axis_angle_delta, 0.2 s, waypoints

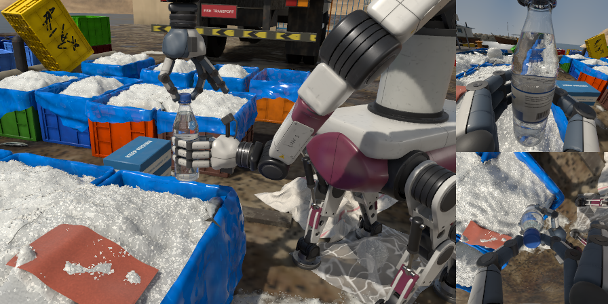R 582 -196 609, -1 2 -100, -100 -1 1, 24, tips 0 -22 145, 23 95 136, 0 20 146, -23 96 134. L 583 -199 482, 66 -75 0, -75 -66 0, 50, tips 0 35 145, 23 -33 146, 0 -33 146, -23 -32 146. Camera 906 589 809, -46 -80 -38, -88 48 4

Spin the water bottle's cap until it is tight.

right position: 0.0 0.0 0.1; rotation: -0.08 -0.87 -0.49 0.1; gripper: 0.9; thumb: 0.0 2.3 -1.0; index: 0.0 -0.6 0.4; middle: 0.0 -3.2 -1.6; ring: 0.0 -0.6 0.5
left position: 0.0 0.0 0.1; rotation: -0.01 0.97 0.23 0.2; gripper: 3.5; thumb: 0.0 -1.2 -0.2; index: 0.0 0.6 -0.1; middle: 0.0 0.6 0.0; ring: 0.0 0.7 0.0
